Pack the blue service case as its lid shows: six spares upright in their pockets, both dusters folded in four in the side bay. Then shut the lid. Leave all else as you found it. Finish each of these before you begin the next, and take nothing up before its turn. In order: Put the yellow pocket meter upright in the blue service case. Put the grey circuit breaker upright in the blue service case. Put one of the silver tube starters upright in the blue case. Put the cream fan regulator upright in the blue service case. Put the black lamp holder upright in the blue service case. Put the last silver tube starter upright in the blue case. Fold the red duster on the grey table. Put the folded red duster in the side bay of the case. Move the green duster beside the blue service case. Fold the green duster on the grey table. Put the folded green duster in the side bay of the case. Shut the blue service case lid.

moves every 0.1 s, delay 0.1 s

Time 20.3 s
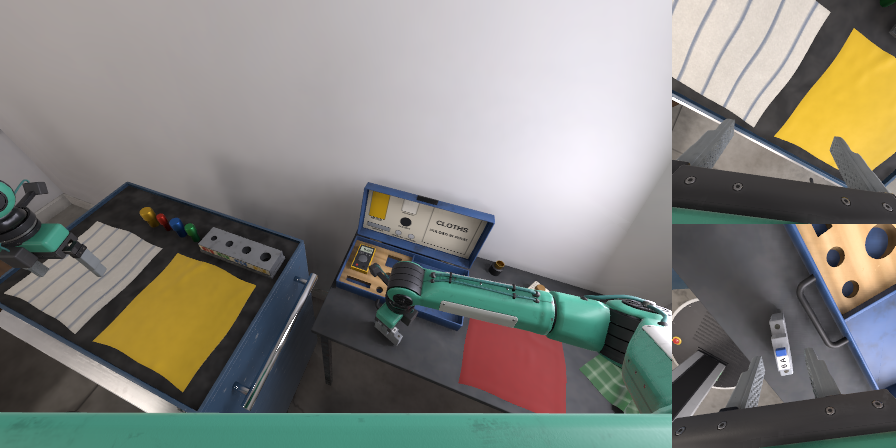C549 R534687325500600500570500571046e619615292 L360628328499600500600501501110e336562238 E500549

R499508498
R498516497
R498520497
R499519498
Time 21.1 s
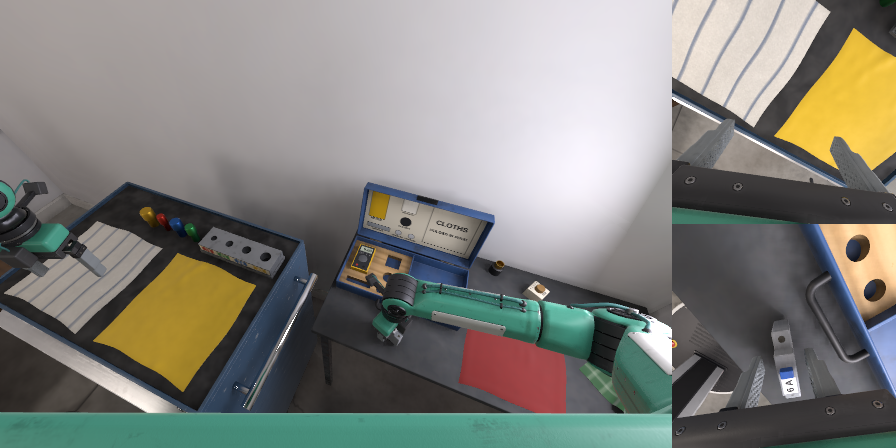C549 R533698325500600500570500571046e616619290 L361628328499600500600501501110e336562238 E500549

hold
R501499499500500500460
R501500499500500500460
R501500499500500500460
hold
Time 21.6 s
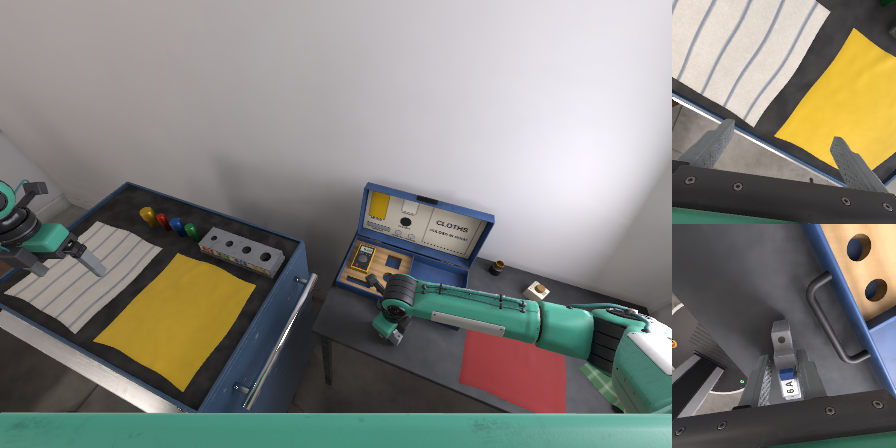C549 R533698325500600500570500571029e616619290 L361628328499600500600501501110e336562238 E500549

hold
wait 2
R501485499
R500470501500499500500e505488509
R494461513500496500500e499484518
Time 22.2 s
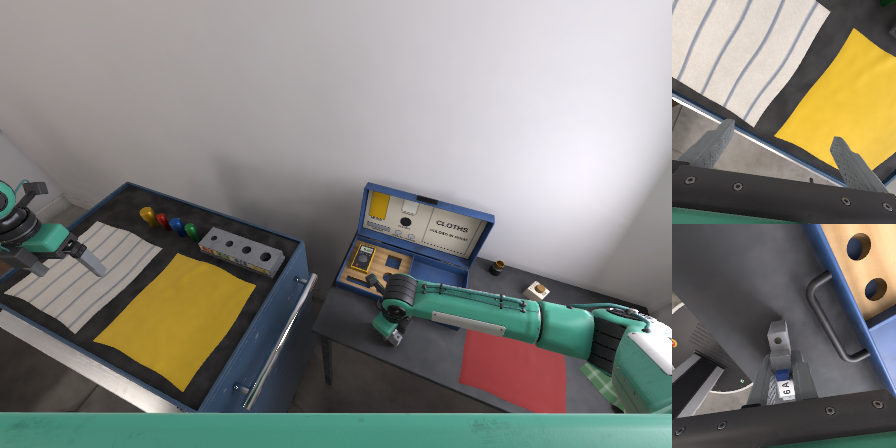C549 R533696324500600500570500571017e617619290 L361628328499600500600501501110e336562238 E500549

R488464527500492500500
R482477540500489500500
R479491548500486500500
R477498552500485500500
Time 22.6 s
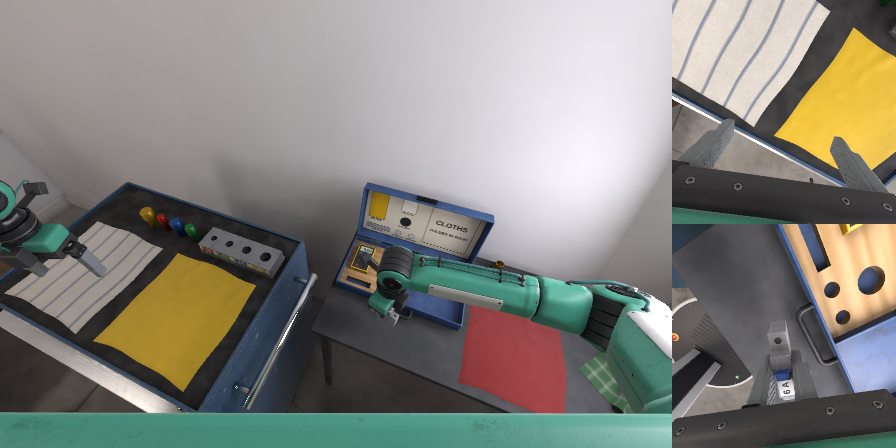C549 R528683335500600500562500578017e613613300 L360628328499600500600501501110e336562238 E500549

R477499551501485500500
R479502547501485500500
R483507539501487500500
R490515523
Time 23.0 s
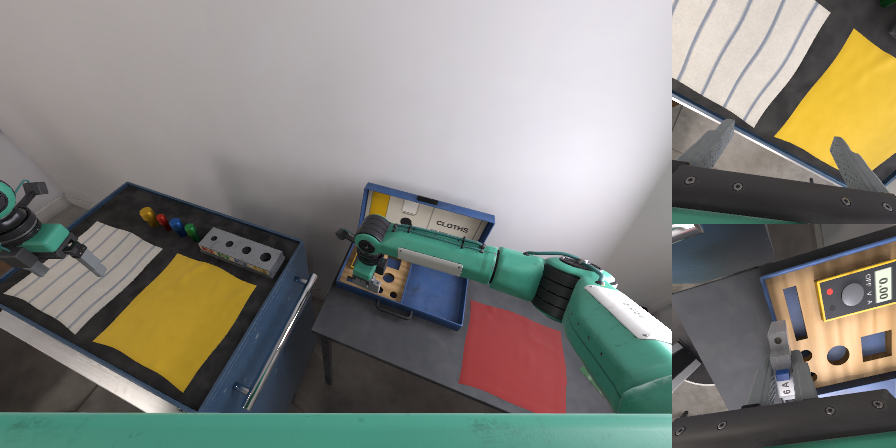C549 R518683357500600499543500590017e597611311 L361628327499600500600501501110e336562238 E500549

R497520509501498500500
R501515500
hold
hold
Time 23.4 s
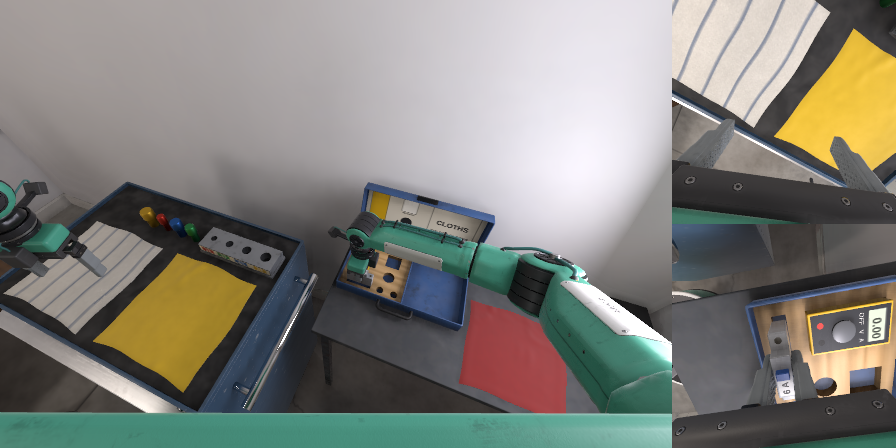C549 R515690363501600500537500593017e590612313 L361628327499600500600501501110e336562238 E500549

hold
hold
R500501498499500498500
R500503497498500496500
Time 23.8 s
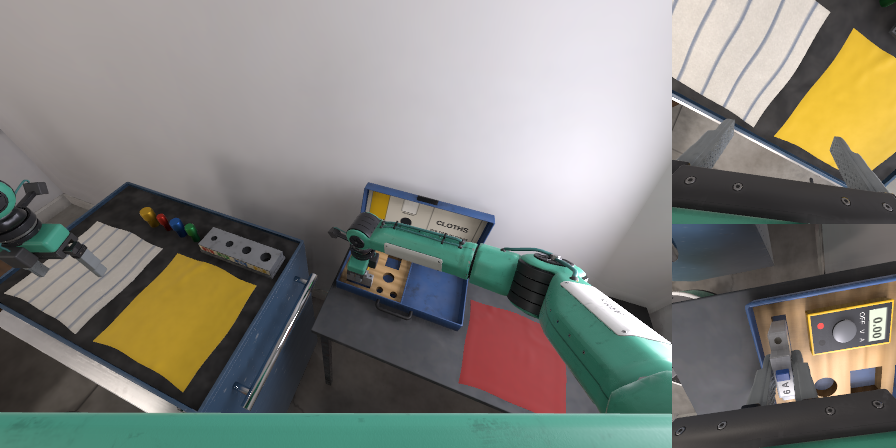C549 R515690363500600500537500593017e590612313 L361628327499600500600501501110e336562238 E500549

R501504498498500496500
R502504499
R501505499e495499503
R501505498
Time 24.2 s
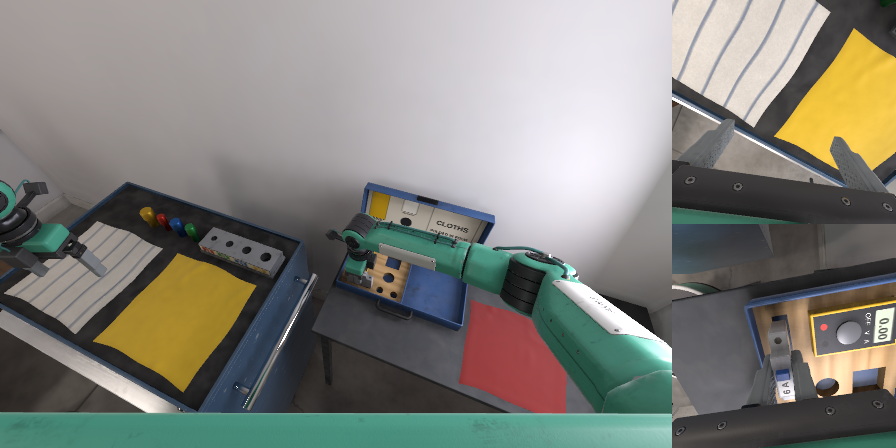C549 R515692363505600498537500593017e587613314 L361628327499600500600501501110e337562238 E500549

R501505498499499500500
R501506497
R500507497
R500509497
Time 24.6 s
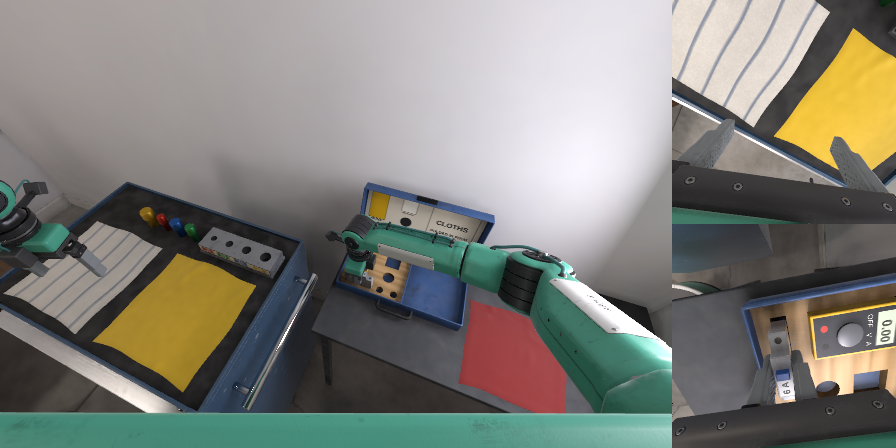C549 R515693363506600497537500593017e586612315 L361628328499600500600501501110e336562238 E500549

R501499499500500501500
R501498498
hold
hold
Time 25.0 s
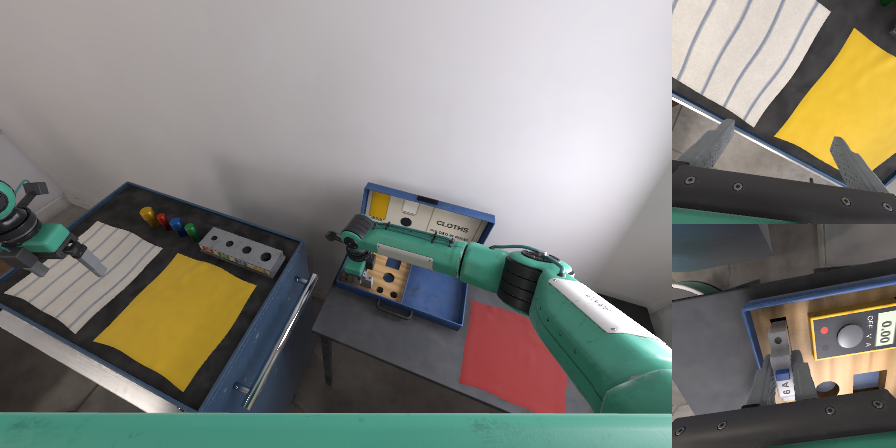C549 R515693363506600497537500593017e586612314 L361628327499600500600501501110e337562238 E500549

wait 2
R500499498
R500500498500499501500
R500502497
R501503497
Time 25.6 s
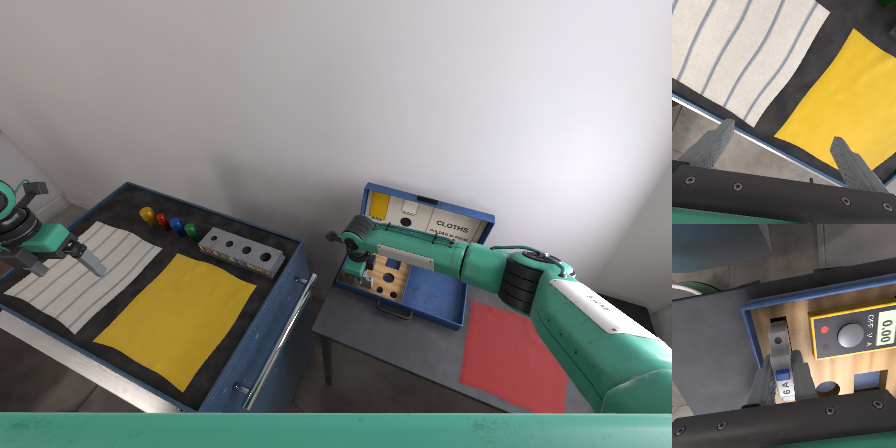C549 R515693363506600498537500593017e586612314 L361628327499600500600501501110e336562238 E500549

hold
R500503498499500501500
hold
R500502498500501501500
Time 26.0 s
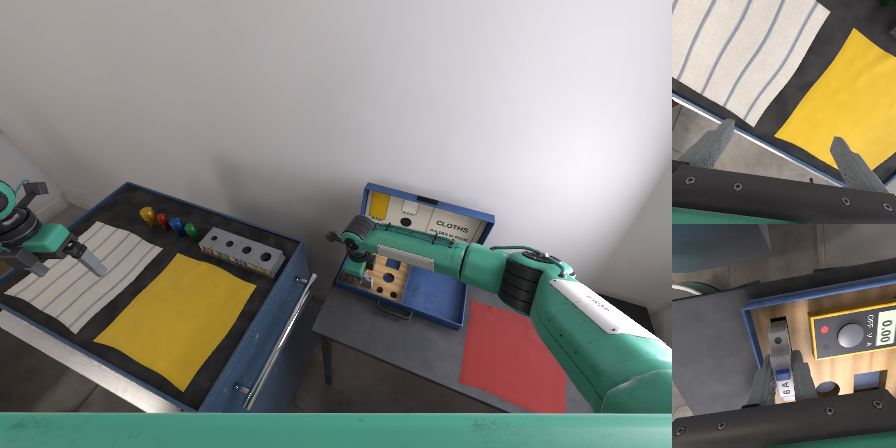C549 R515694363506600498537500593017e586613314 L361628328499600500600501501110e336562238 E500549

hold
R501502498
R501502499
R501502498
R502502497
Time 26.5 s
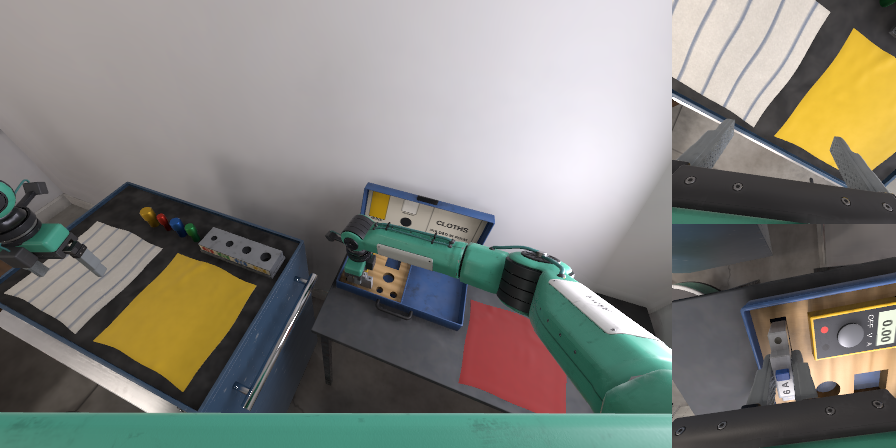C549 R515694363506600497538500593017e586613314 L361628328499600500600501501110e336562238 E500549

R501502497
hold
R500503498
hold
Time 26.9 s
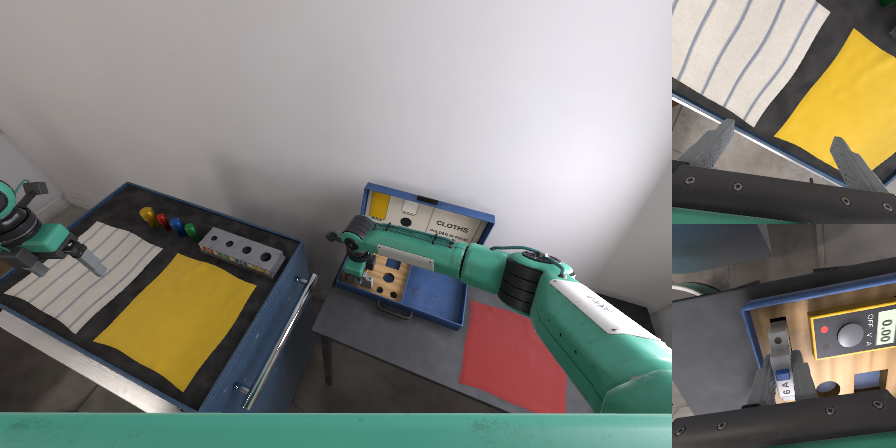C549 R515694363506600498538500593017e586613314 L361628327499600500600501501110e336562238 E500549

R501502498
hold
R502502499
hold
R503502498
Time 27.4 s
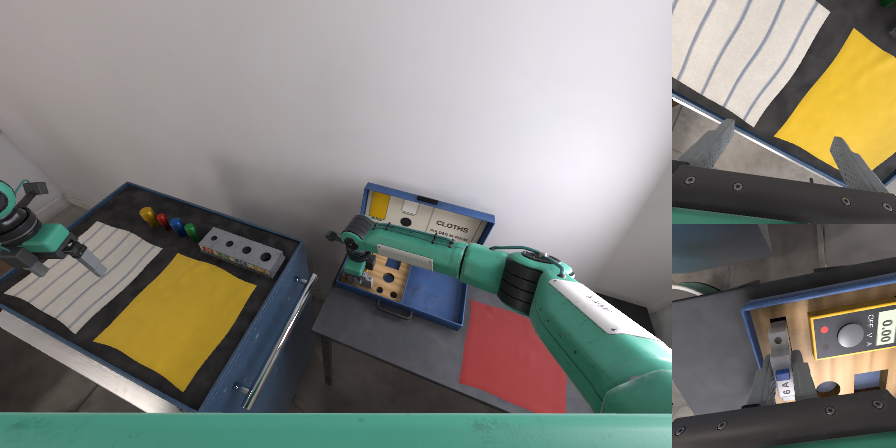C549 R515694363506600498538500593017e586613314 L361628327499600500600501501110e336562238 E500549

R504503497
R503503497
R503503497
R502502496
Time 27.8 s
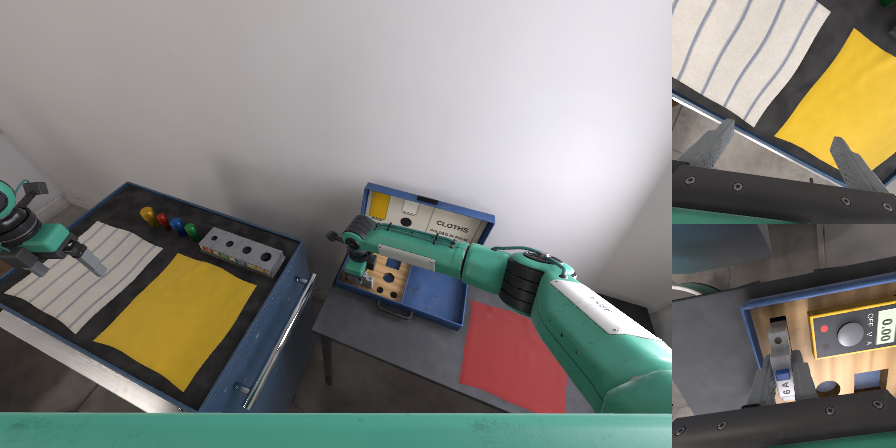C549 R515694363506600498538500593017e587613314 L361628328499600500600501501110e337562238 E500549

hold
R500503495
hold
R499503496
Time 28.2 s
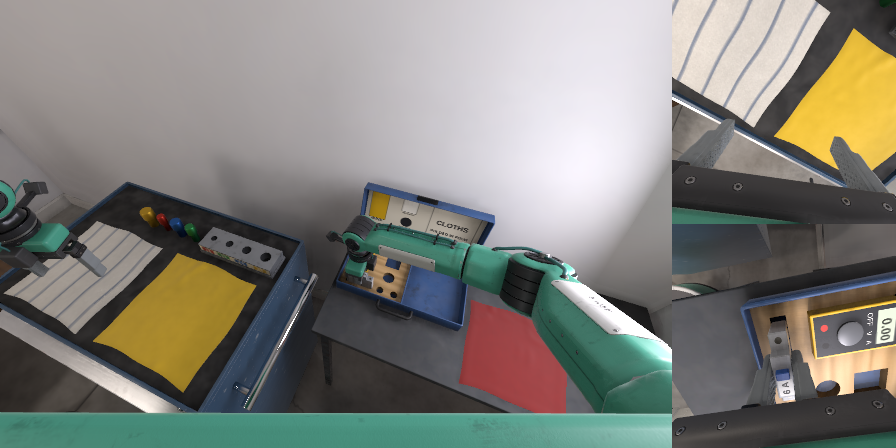C549 R515693363506600498538499593017e587613314 L361628327499600500600501501110e336562238 E500549

R498502497
R497502497
R497502498
R497502498
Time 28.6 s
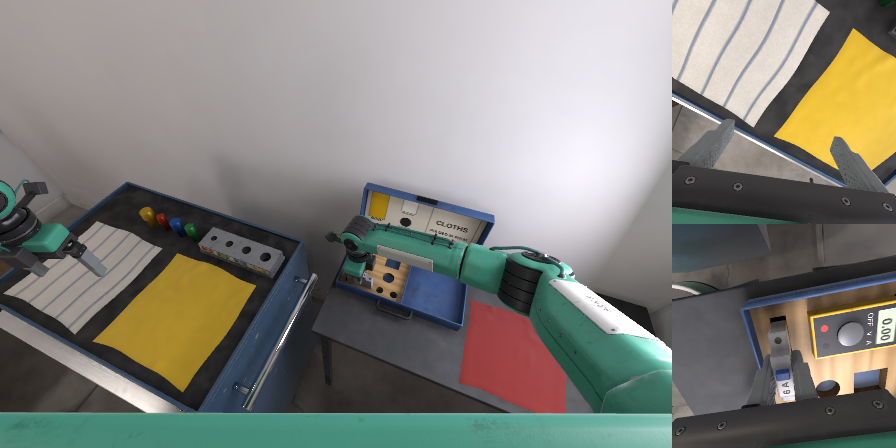C549 R515694363507600498538499593017e586613314 L361628327499600500600501501110e336562238 E500549

R499502498499499502500
hold
R500502498500498502500
R501502498
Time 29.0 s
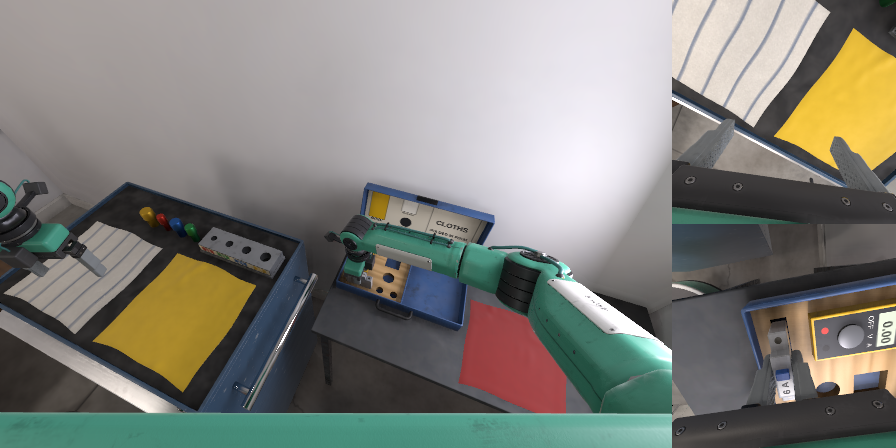C549 R515694363507600497537500593017e585613314 L361628327499600500600501501110e336562238 E500549

R501502499
hold
R500503499
R501502500
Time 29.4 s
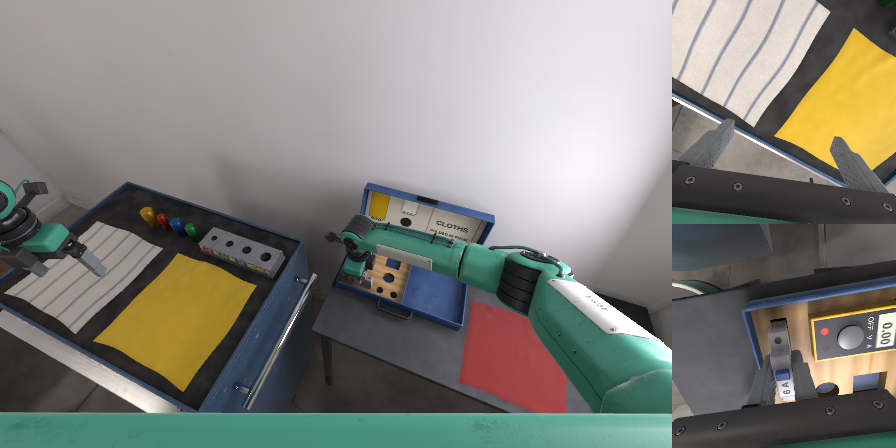C549 R515694363506600497536500593017e586613314 L361628328499600500600501501110e336562238 E500549

R502502501
R501502499500500502500
R501502498501501501500
R501502498501502501500
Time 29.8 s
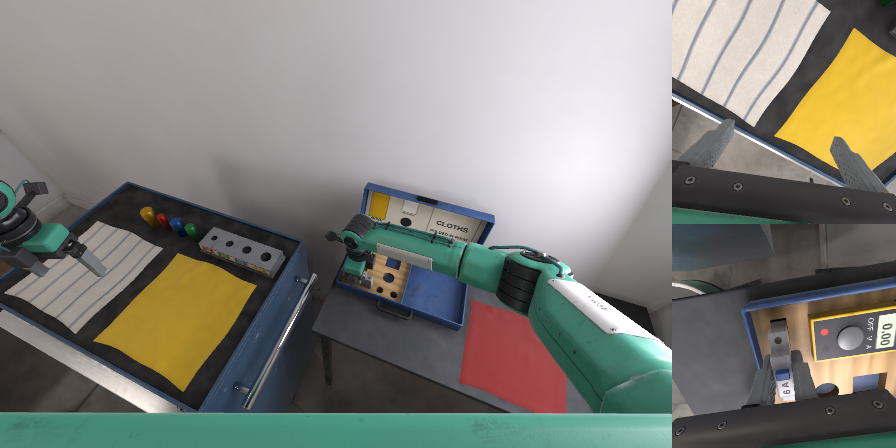C549 R515694364506600497536501593017e586613315 L361628328499600500600501501110e337562238 E500549

hold
R501503499500500501500
R502503499
R503502499
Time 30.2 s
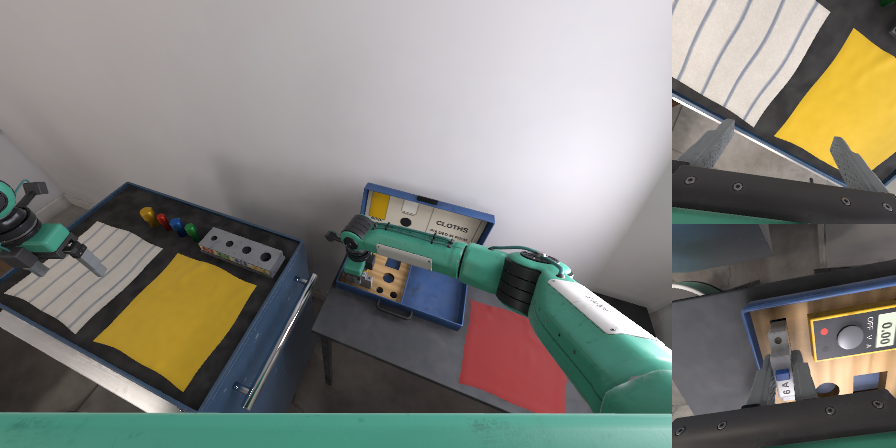C549 R515694364506600497537500593017e586613314 L361628328499600500600501501110e336562238 E500549

R505502500
hold
R506503499
R506503499
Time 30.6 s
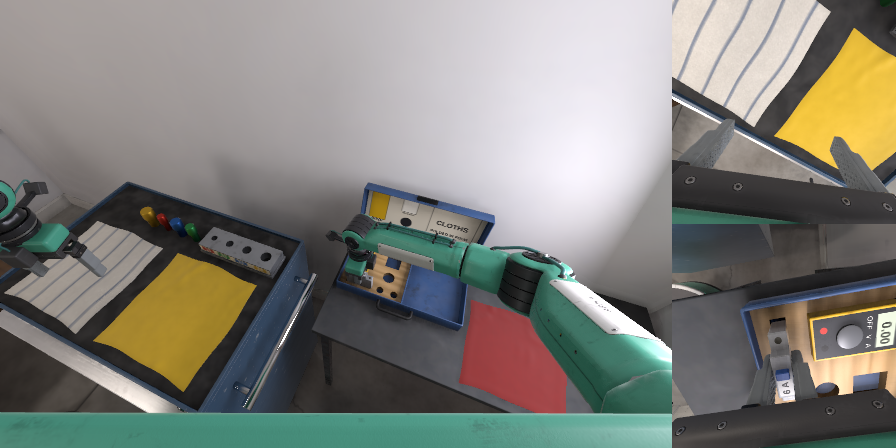C549 R515694364505600497537501593017e586613314 L361628328499600500600501501110e337562238 E500549

R506503499
R505503499
R505503498
hold
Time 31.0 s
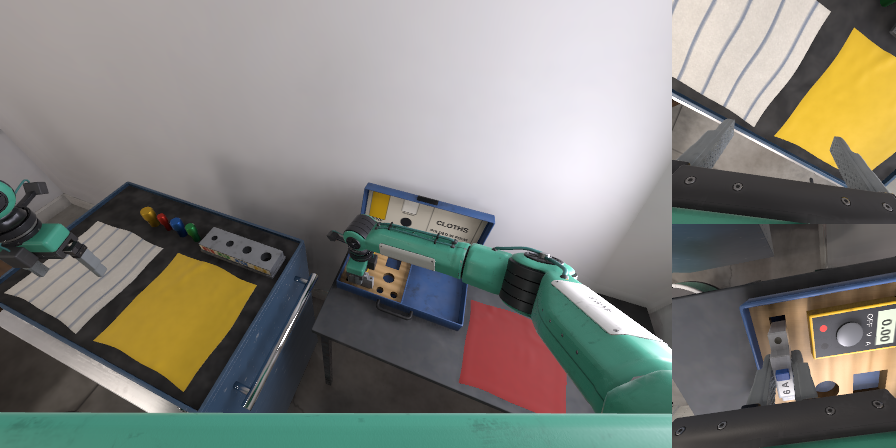C549 R516693364505600497537501593017e587613314 L361628328499600500600501501110e337562238 E500549

R503503497
R502502497
R501502497
R500503496
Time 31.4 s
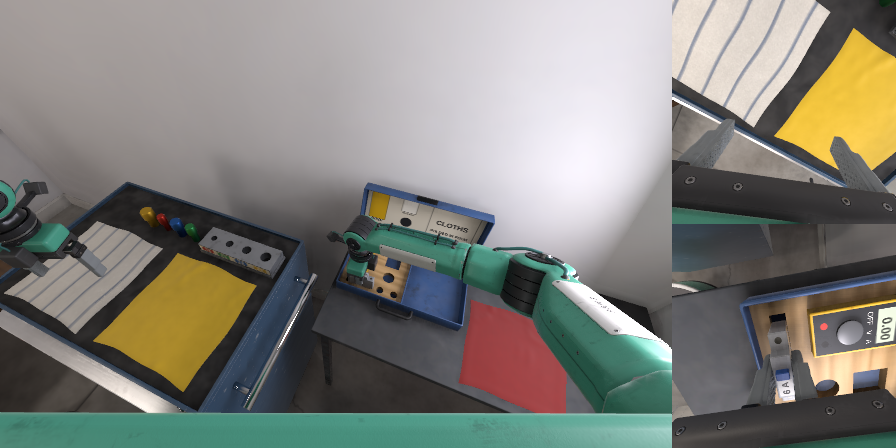C549 R516693363506600498537500593017e587613314 L361628328499600500600501501110e336562238 E500549

R498503496
hold
R496502496
R495502496
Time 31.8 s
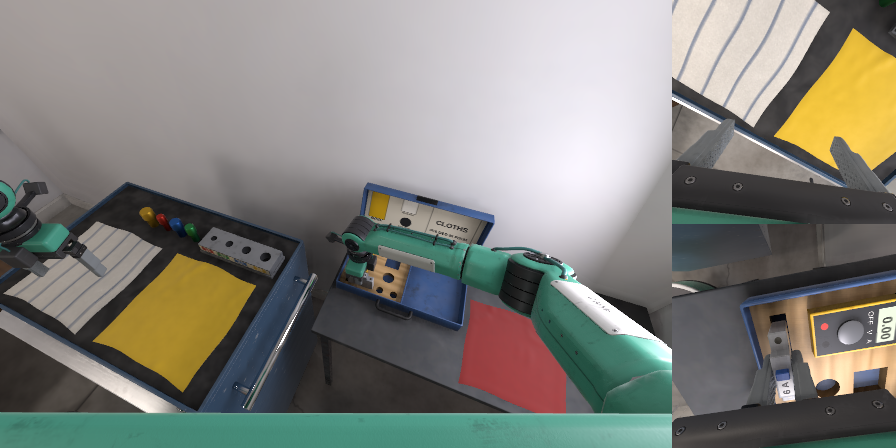C549 R515694363507600498537499593017e587613314 L361628328499600500600501501110e336562238 E500549

R494502496
R498502498
R500502498499499502500
R502502498
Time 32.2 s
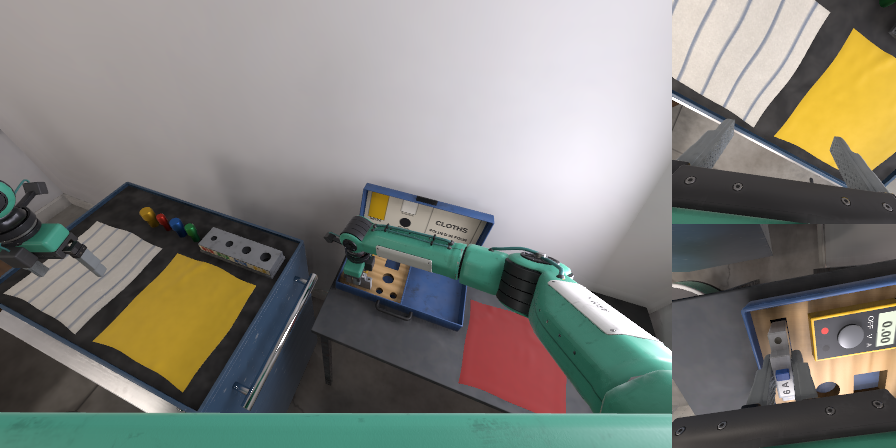C549 R514694363506600498536500593017e586613314 L361628327499600500600501501110e336562238 E500549

R502502498500498501500
R501503498500499501500
R501503498500501501500
hold
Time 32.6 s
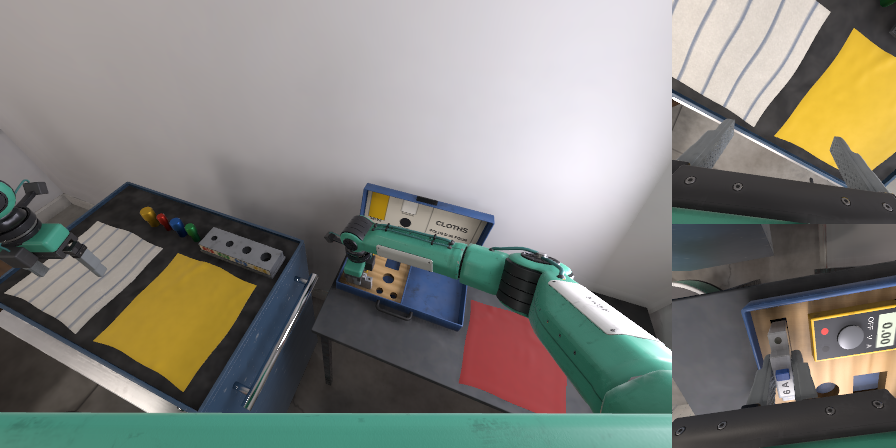C549 R514694363506600498536500593017e586613314 L361628328499600500600501501110e337562238 E500549

R501502498
R501502499
R500503500
hold
R501502500
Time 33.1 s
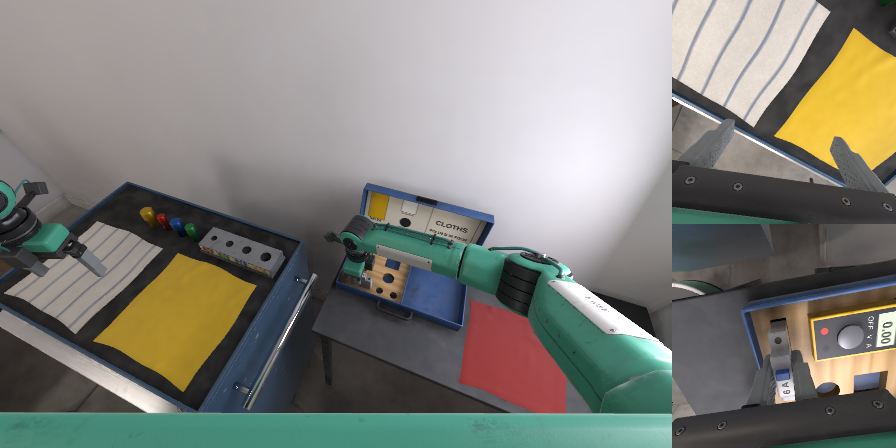C549 R514694363507600497537500593017e585613314 L361628328499600500600501501110e336562238 E500549

hold
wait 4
R502503501
R502503503
R502502503
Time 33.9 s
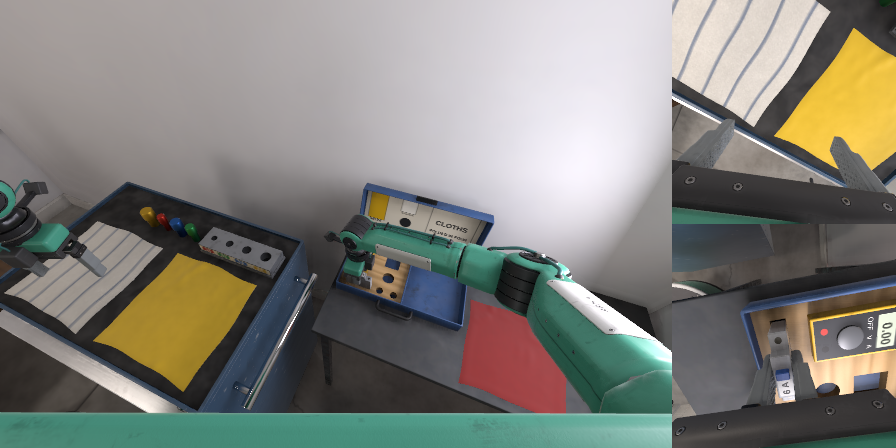C549 R514694363506600497537501593017e585613314 L361628328499600500600501501110e336562238 E500549

R503502503
R503502501
R503502500
hold
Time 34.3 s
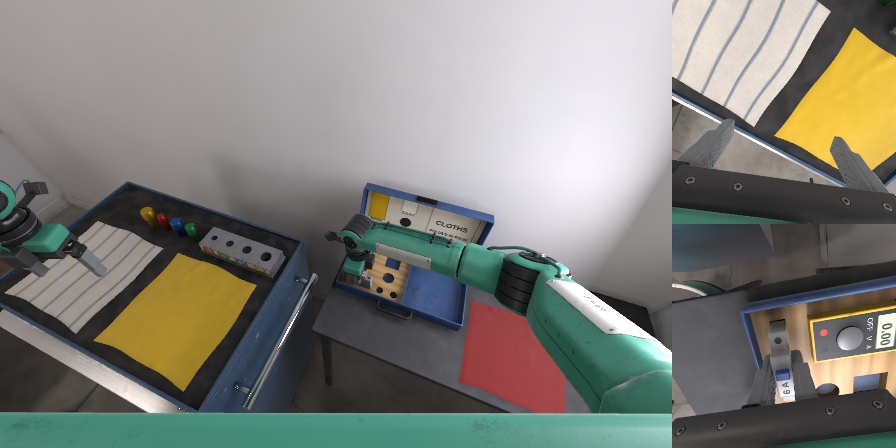C549 R514694364506600496537501593017e585613315 L361628328499600500600501501110e337562239 E500549

hold
R502502499
R503503500
R504502501
R505503502
R506503503
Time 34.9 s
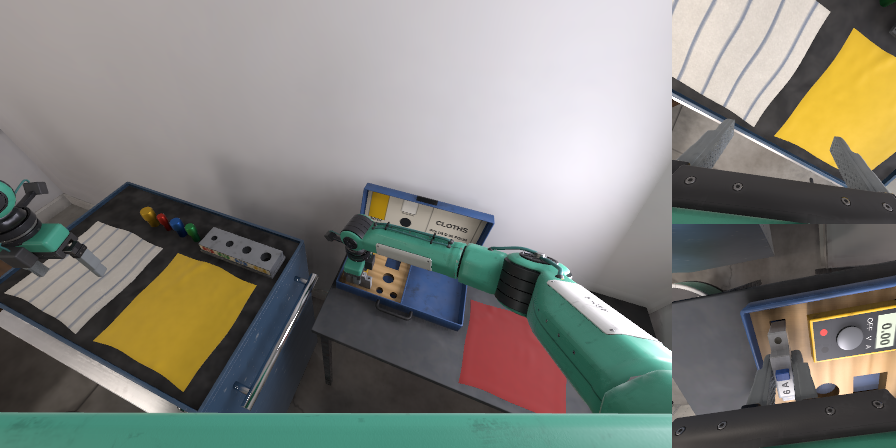C549 R514694364506600497537501593017e585613314 L361628328499600500600501501110e337562238 E500549

R507502503
R508502503
R508503503
R506503501
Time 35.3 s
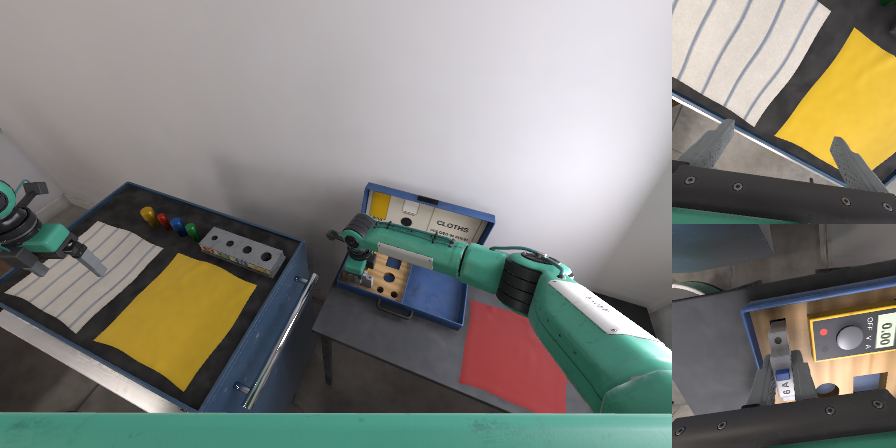C549 R515694364505600497537501593017e586613314 L361628328499600500600501501110e337562238 E500549

R506502499
hold
R504503498
R504503498
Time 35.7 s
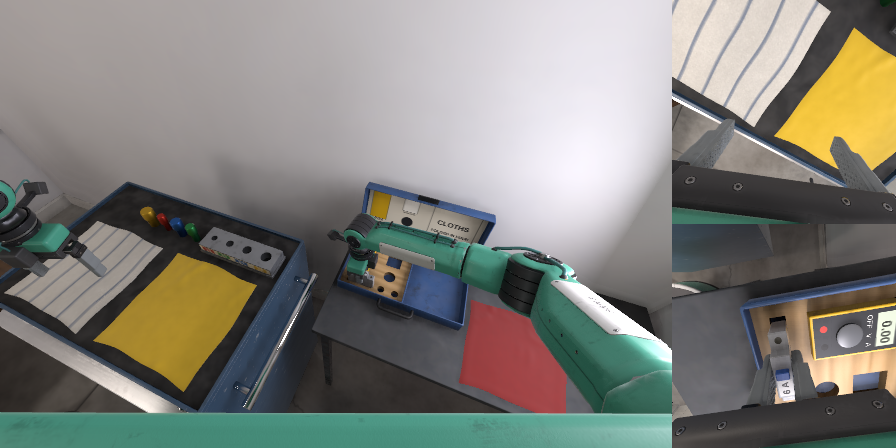C549 R516694364505600497537501593017e587613314 L361628328499600500600501501110e337562238 E500549

R503503497
R503503496
R502503495
hold
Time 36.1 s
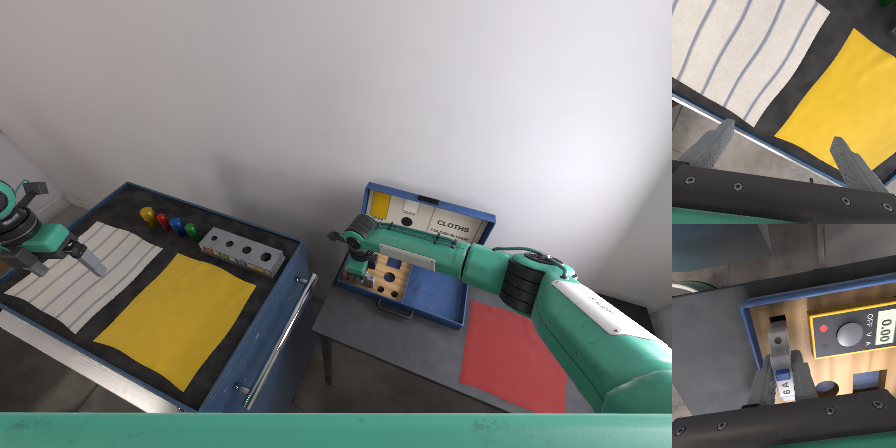C549 R516694364506600498537500593017e587613314 L361628328499600500600501501110e337562238 E500549

R500503495
R500503494
R499503493
R499503493
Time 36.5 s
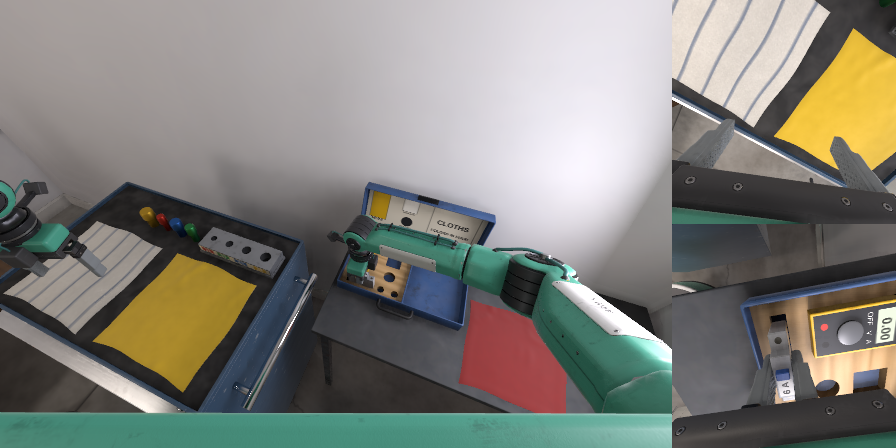C549 R516693363506600498537499593017e587613313 L361628327499600500600501501110e336562238 E500549

R498503493
R497502495
R497503496
R497503497
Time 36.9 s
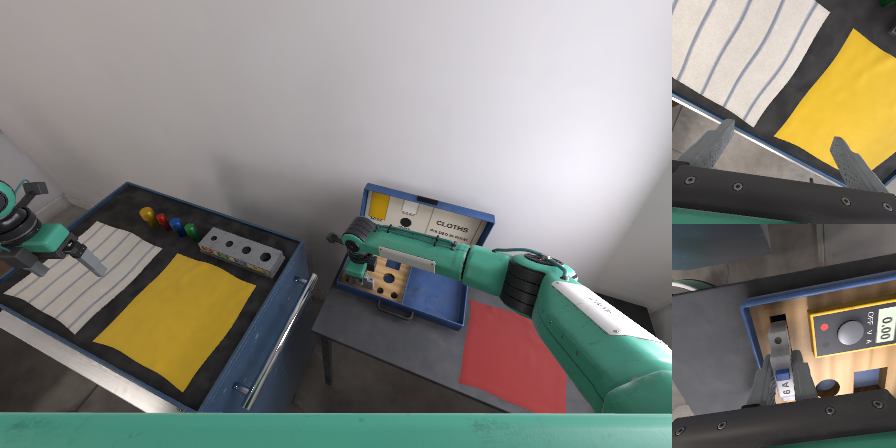C549 R516694362507600498536499593017e587613313 L361628327499600500600501501110e336562238 E500549

R497502497
R499502497
R501502498499499502500
R501502498499498502500
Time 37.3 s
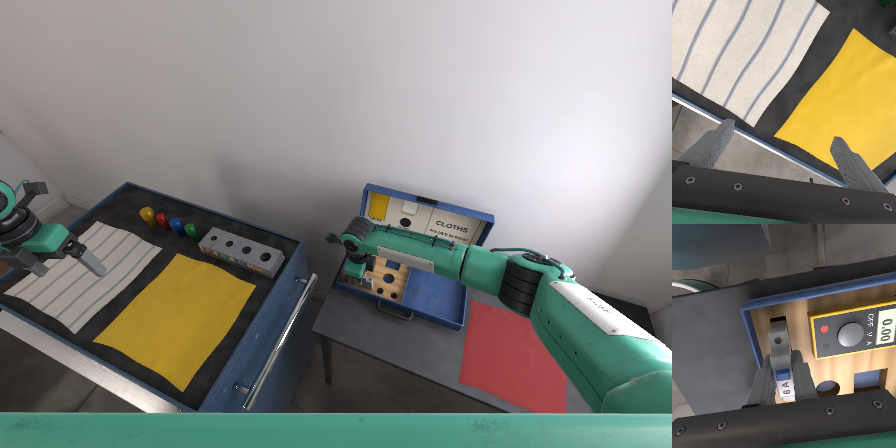C549 R515694362507600498536499593017e586613313 L361628327499600500600501501110e336562238 E500549

R501503498500498502500
hold
hold
R499503497500499501500
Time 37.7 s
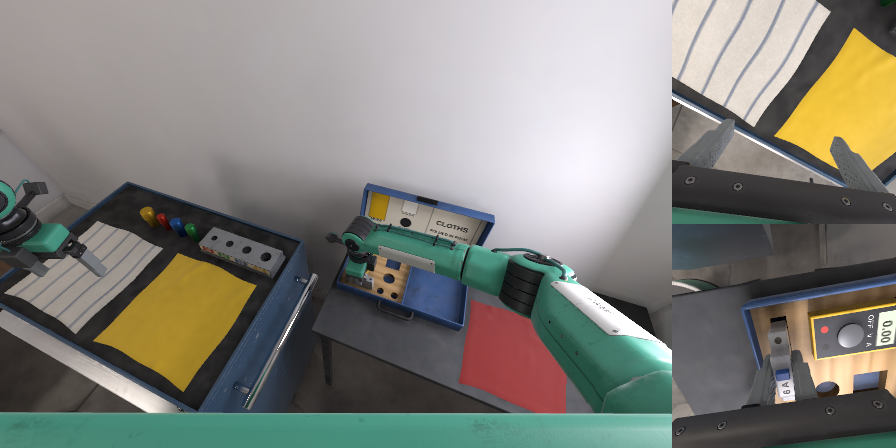C549 R515694362506600498535500594017e587613314 L361628328499600500600501501110e336562238 E500549

R498503497
R498502498
R497502498
R496502497
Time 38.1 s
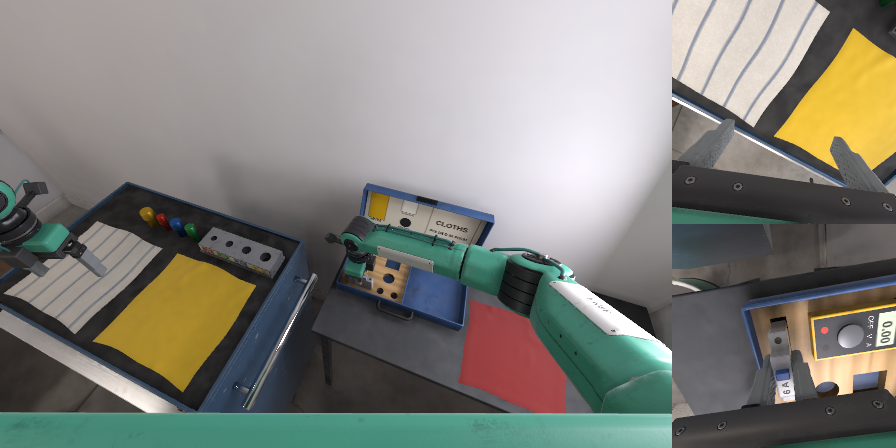C549 R515694362507600498535500594017e586613314 L361628328499600500600501501110e336562238 E500549

R496502498
hold
R500502497
R502501497
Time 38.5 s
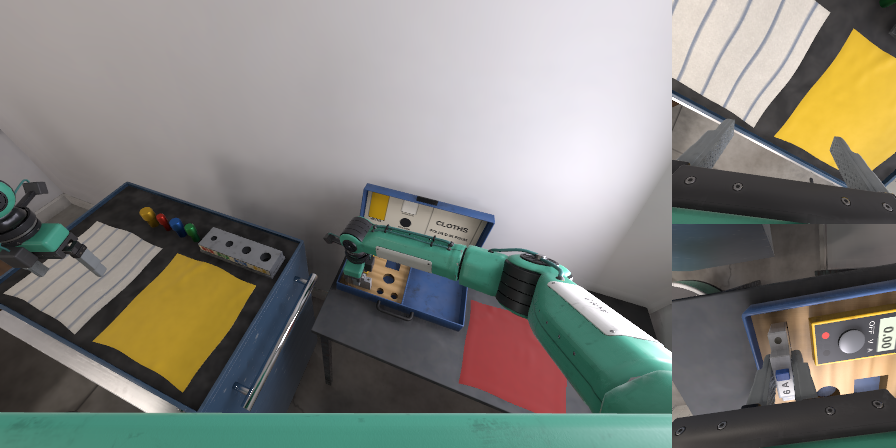C549 R514694362506600498535500594017e585614313 L361628327499600500600501501110e336562238 E500549

R502501497499501500500
R501502498
R501503498
R501503498500500500500
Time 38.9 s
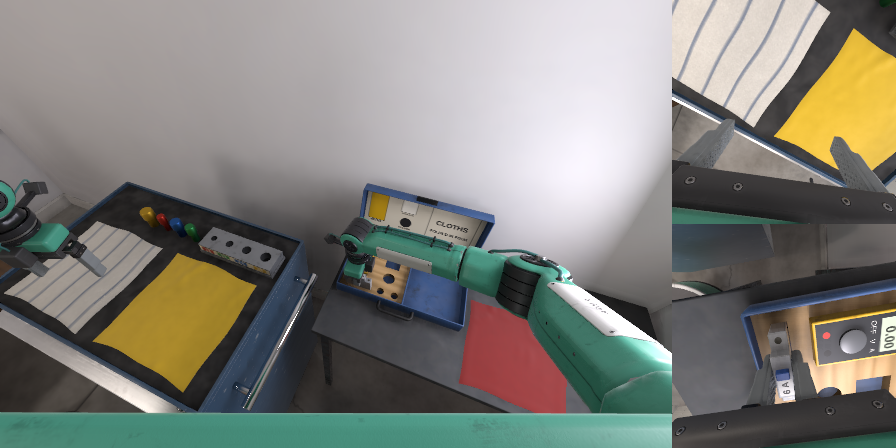C549 R514695362506600498536500593017e586614313 L361628327499600500600501501110e336562238 E500549

R501504499
R501504499
R502505499
R502506499
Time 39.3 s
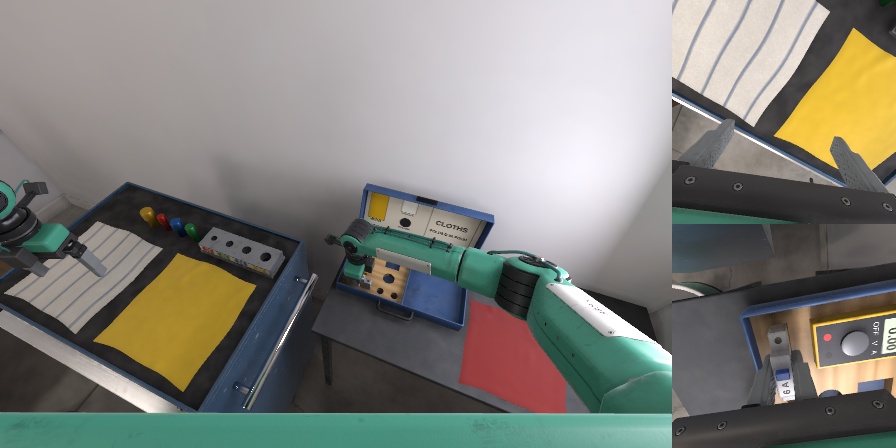C549 R514696363505600498536500593017e585615313 L361628328499600500600501501110e336562238 E500549

R502506498499500500500
R501505498499500501500
R501504498
R502504498499500501500
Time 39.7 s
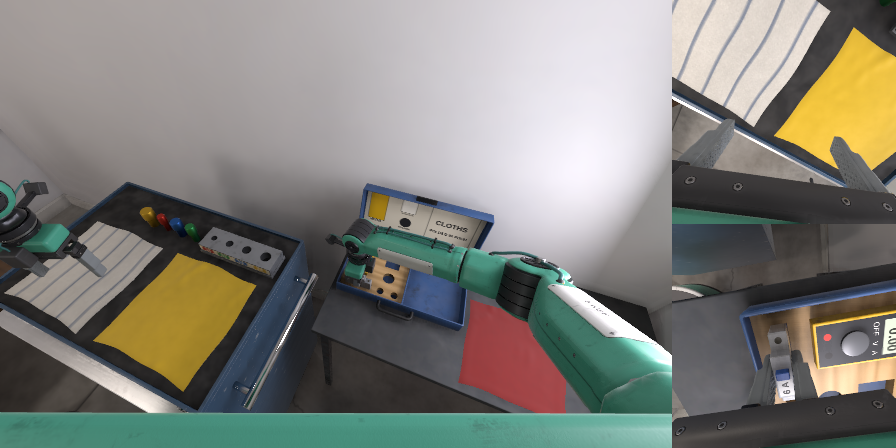C549 R514696363503600498536501593017e586615313 L361628328499600500600501501110e336562239 E500549

hold
R500499499500500499500
hold
hold
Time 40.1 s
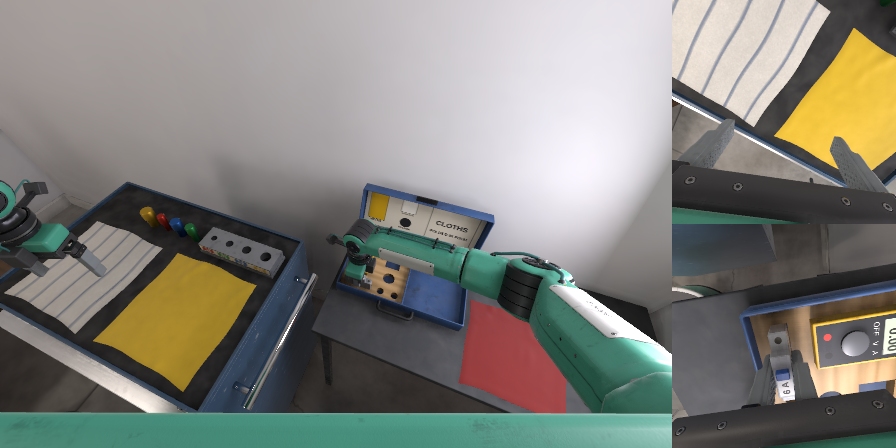C549 R514696363503600498536501593017e586615312 L361628328499600500600501501110e336562238 E500549

hold
hold
R501499499500500500515
R501499499500500500505
hold
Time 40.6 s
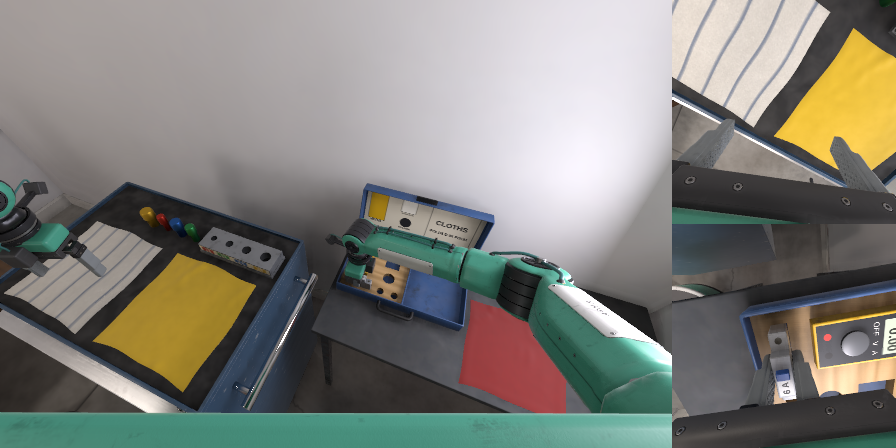C549 R514696362503600498536501593030e586615313 L361628328499600500600501501110e336562238 E500549

hold
R501491500
R501477500
R507465496
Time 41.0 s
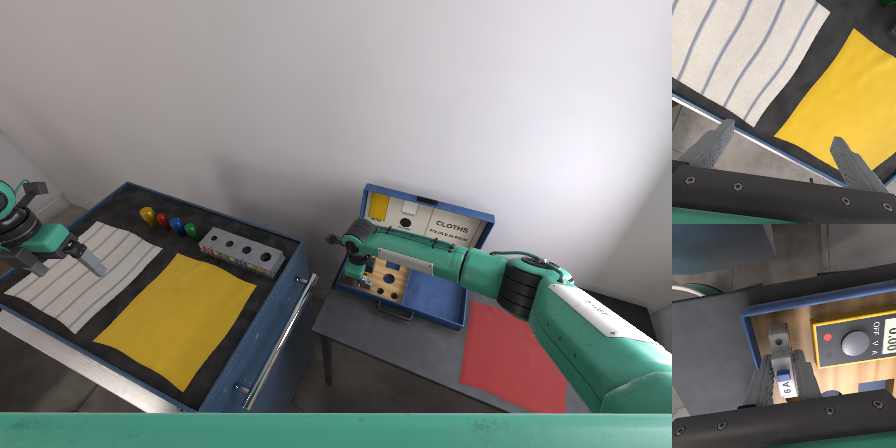C549 R514695362503600498536501593022e586614313 L361628327499600500600501501110e336562238 E500549

R517459488500500501504
R530466480
R542482473
R549496469500500500505e547492477
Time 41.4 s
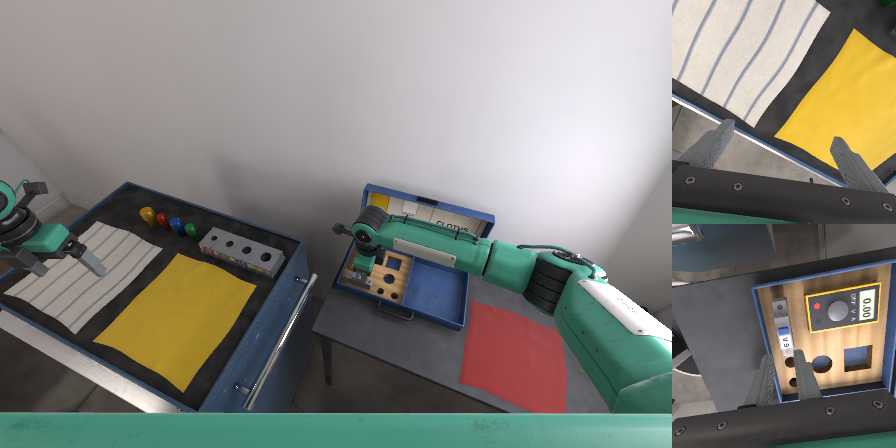C549 R521680358502600498536501593022e599609311 L361628327499600500600501501110e337562238 E500549

R551500468e549490473
R550500467
R549500467
R550500468500500500504
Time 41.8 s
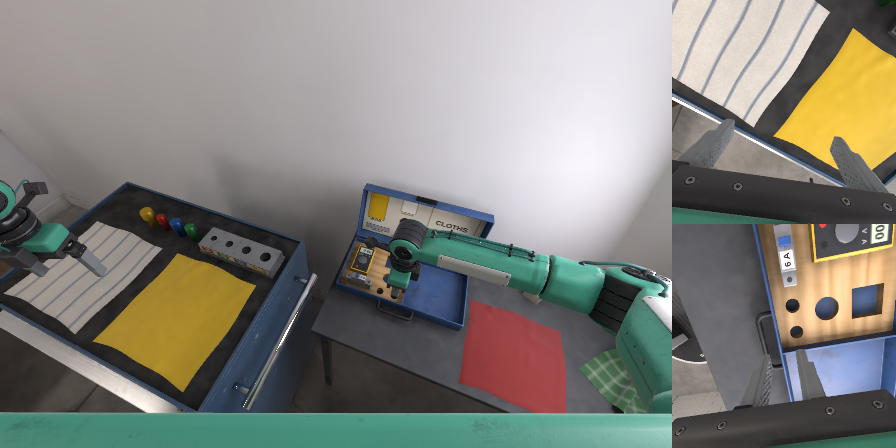C549 R541679345502600499536500593027e619606300 L361628328499600500600501501110e336562238 E500549

R550500468500500501500
R550500468
R550500468
R549500468500500500504
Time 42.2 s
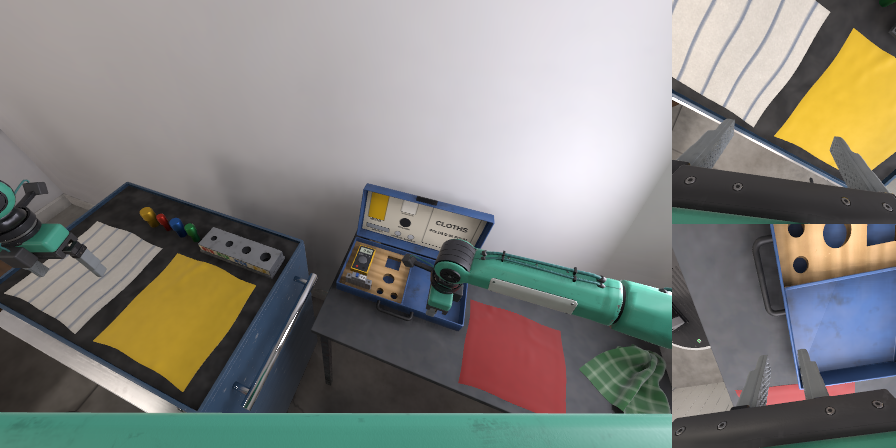C549 R563679332502600499536500593031e637599284 L360628328499600500600501501110e336562238 E500549

R549499468
R549499468
R549499468
R550500468500500501504
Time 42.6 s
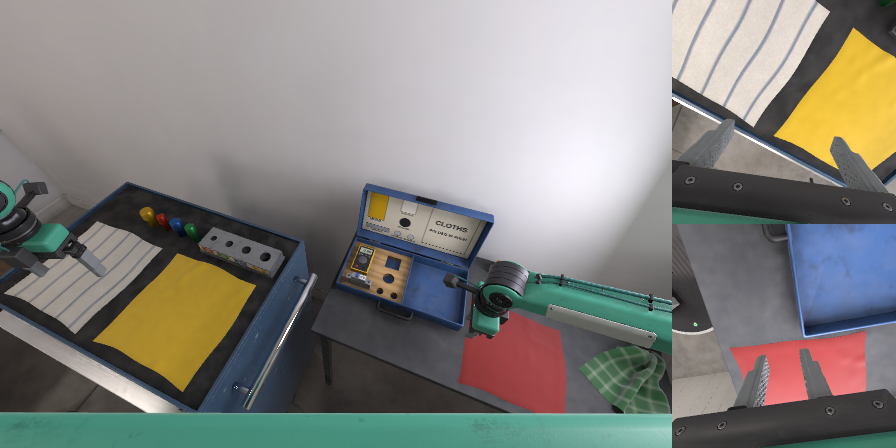C549 R584679319501600499536500593035e651587267 L360628328499600500600501501110e336562238 E500549

R549500468
R549499468
R549499467
R549500468500501500504
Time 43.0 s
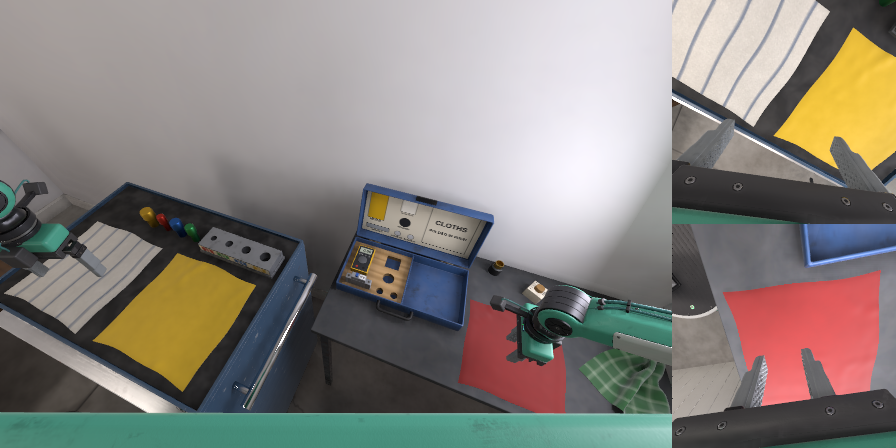C549 R605679306500600500536500593039e658572250 L360628328499600500600501501110e336562239 E500549

R549500468
R549499468500500500500
R550499467
R549499467500500501503
